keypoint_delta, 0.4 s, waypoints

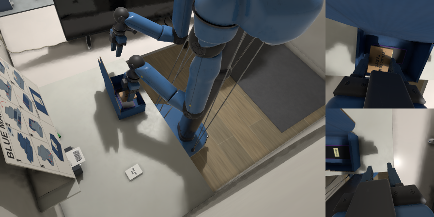R -161 934 920, -17 98 -13, -60 0 80, 42. L -76 975 664, -19 98 -9, -43 0 90, 59. Base. Camera 1877, 9 85 52, 99 -11 0

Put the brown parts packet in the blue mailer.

R500500500 L500547500501499494497499507 B500500500
